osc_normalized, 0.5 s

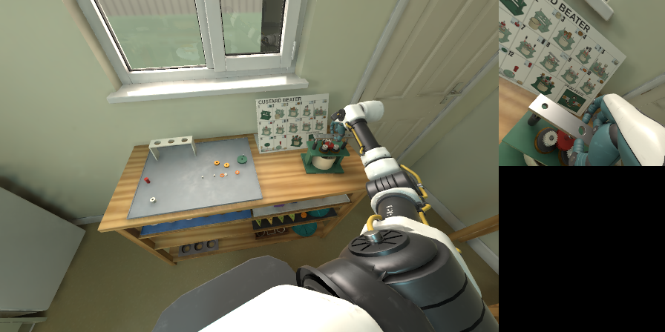R 469 -678 1035, 0 -1 -100, 91 -42 0, 15, tips 17 26 107, 18 66 108, 7 45 63, -10 43 56, -22 41 51. Base. Head -25 48. Camera 63 -41 1542, 60 -28 -75, -42 -91 0

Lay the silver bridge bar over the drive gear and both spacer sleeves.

[0.000, -0.002, -0.070, 0.001, -0.014, -0.007, 1.00, 0.000, 0.000, 0.000, 0.000, 0.000, 0.000, 0.000, 0.000, 0.000, 0.000, 0.000, 0.000, 0.000, 0.000, 0.000, 0.000, 0.000, 0.000, 0.000, 0.000]
